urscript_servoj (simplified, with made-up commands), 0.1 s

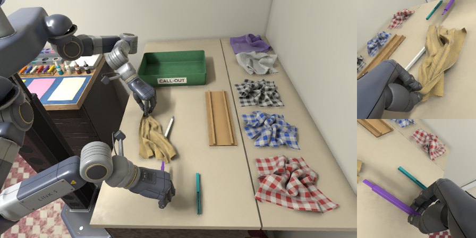R joints 77 77 -80 103 69 -67 20, 497 -332 46, -1 4 -100, 100 9 0, 5, tips 15 36 125, 21 57 126, 3 56 126, -13 48 121, -27 50 109. L joints 43 71 -87 125 47 -73 52, 400 34 34, 2 -12 -99, -86 50 -7, 0, tips 14 -44 123, 22 -52 126, 2 -49 127, -12 -47 121, -28 -49 109. Torso joints 561. Base. Camera 602 -637 641, -7 71 -70, 100 4 -7
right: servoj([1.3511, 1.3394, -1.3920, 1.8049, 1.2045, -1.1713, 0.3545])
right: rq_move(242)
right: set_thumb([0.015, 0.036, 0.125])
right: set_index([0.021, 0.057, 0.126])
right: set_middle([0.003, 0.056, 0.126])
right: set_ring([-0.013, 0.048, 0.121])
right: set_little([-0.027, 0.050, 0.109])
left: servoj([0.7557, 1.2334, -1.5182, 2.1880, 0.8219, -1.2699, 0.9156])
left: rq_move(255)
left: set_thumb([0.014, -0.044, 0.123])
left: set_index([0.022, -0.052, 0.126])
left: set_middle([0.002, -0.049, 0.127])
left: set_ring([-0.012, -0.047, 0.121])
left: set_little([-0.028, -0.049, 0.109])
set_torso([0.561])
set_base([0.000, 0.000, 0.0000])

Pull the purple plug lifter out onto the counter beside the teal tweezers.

right: servoj([1.3158, 1.3387, -1.3807, 1.7288, 1.2138, -1.1582, 0.3206])
right: rq_move(255)
right: set_thumb([0.018, 0.064, 0.113])
right: set_index([0.020, 0.040, 0.120])
right: set_middle([0.004, 0.047, 0.121])
right: set_little([-0.028, 0.051, 0.109])
left: set_thumb([0.020, -0.078, 0.103])
left: set_index([0.019, -0.028, 0.114])
left: set_middle([0.006, -0.035, 0.119])
left: set_ring([-0.012, -0.048, 0.122])
